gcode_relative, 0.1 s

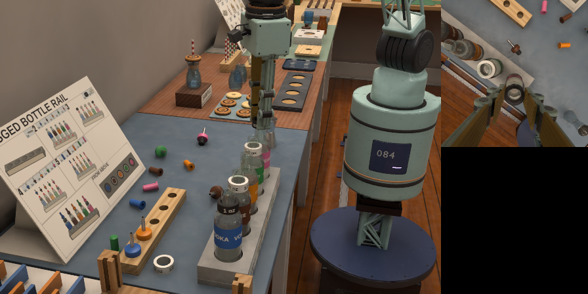R 624 -365 210, 0 -1 -100, -87 -50 0, 39. Base. Camera 1703 -175 665, -87 -23 -44, -26 97 0

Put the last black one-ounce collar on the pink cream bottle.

G91 G1 X0.1 Y-0.3 Z-3.1 A0.0 B0.0 C0.0 S27.7
